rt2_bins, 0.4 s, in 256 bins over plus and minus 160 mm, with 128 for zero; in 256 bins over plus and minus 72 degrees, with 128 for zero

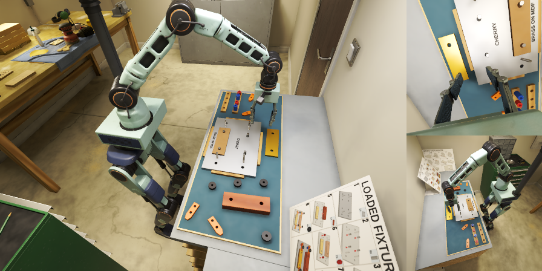R 571 155 108, -1 0 -100, -100 0 1, 68. Base. Camera 549 -608 786, -23 66 -72, 96 25 -8

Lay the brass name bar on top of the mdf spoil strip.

0 170 150 94 128 128 128 129 128 128 128
